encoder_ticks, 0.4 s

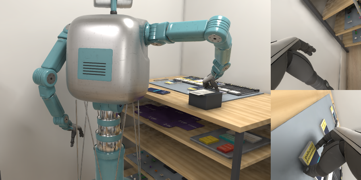R joints 80 115 -110 115 131 -20 -102, 311 -510 863, 33 -26 -91, 62 78 0, 33, tips 15 13 124, 15 79 125, 7 43 69. L joints -41 10 -4 77 17 17 -7, 100 270 532, 14 0 -99, -99 0 -14, 96, tips 15 12 123, 21 -106 124, 4 -106 125. Torso joints 290. Base. Camera -1183 -568 1200, 92 32 -22, 33 -94 1
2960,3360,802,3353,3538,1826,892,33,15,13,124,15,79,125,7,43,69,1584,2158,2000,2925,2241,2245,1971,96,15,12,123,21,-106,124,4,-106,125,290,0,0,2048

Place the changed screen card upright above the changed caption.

2884,3342,949,3344,3489,1778,1012,18,16,25,123,16,68,124,7,43,65,1584,2157,2000,2925,2241,2244,1971,96,15,12,123,21,-106,124,4,-106,125,290,0,0,2048
